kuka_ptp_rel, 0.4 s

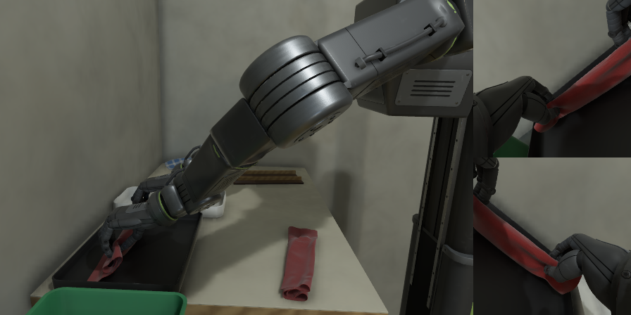R joints 38 9 -66 72 -17 -55 76, 609 11 48, 37 3 -93, 93 0 37, 4, tips 13 33 103, 18 50 105, 3 50 105, -11 46 103, -23 46 92. L joints 68 36 -113 87 -6 -50 115, 606 172 48, 37 -2 -93, -93 -3 -37, 1, tips 13 -35 103, 17 -48 105, 4 -48 105, -11 -44 102, -23 -45 91. Torso joints 854. Base. Camera 354 750 373, 5 -97 -24, -100 -6 2

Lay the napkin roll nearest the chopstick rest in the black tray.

R: PTP_REL {A1 1.92, A2 -0.80, A3 1.15, A4 -1.59, A5 10.95, A6 -2.24, A7 -7.16}
R: GRIP(0.0)
L: PTP_REL {A1 4.20, A2 -1.23, A3 -3.52, A4 -1.25, A5 13.06, A6 4.52, A7 -6.02}
L: GRIP(0.0)
